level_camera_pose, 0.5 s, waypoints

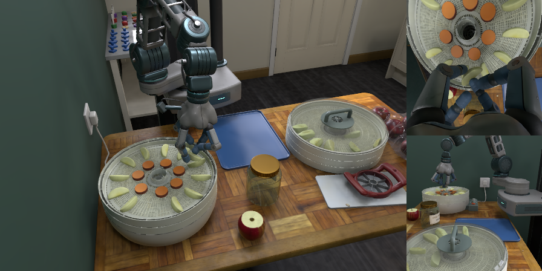R -51 584 696, -10 98 -15, 68 18 71, 13, tips 0 -33 161, 21 0 125, 0 -2 148, -21 0 125. Base. Camera 772, -3 60 80, 100 5 0
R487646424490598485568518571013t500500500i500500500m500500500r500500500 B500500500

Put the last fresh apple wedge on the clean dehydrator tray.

R471652397480598495595520522000t500502500m500498498
